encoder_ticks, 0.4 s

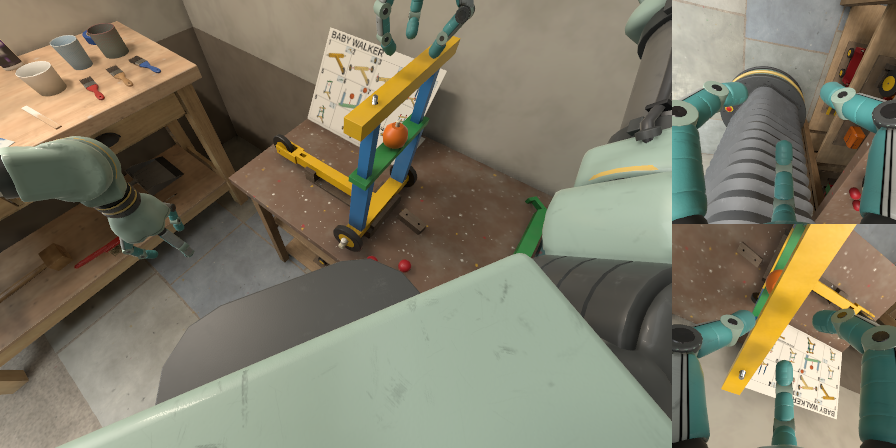R joints 120 49 -87 96 -126 148 142, 447 -290 466, -1 0 -100, 86 50 -1, 57, tips 0 -37 147, 31 18 147, -31 18 147. L joints 105 41 -125 113 112 -73 -111, 452 218 148, 0 -1 -100, 94 -33 0, 70, tips 0 43 147, 37 -21 146, -36 -21 147. Torso joints 389. Base. Camera 89 -25 648, 48 -19 -86, -37 -93 0
3416,2604,1054,3137,611,3731,3660,57,0,-37,147,31,18,147,-31,18,147,3245,2513,624,3332,3318,1214,786,70,0,43,147,37,-21,146,-36,-21,147,389,0,0,2048

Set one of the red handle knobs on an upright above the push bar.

3440,2597,1038,3118,611,3744,3639,56,0,-36,147,31,18,147,-30,19,146,3245,2513,624,3332,3318,1214,785,70,0,44,147,37,-21,146,-37,-21,147,389,0,0,2048
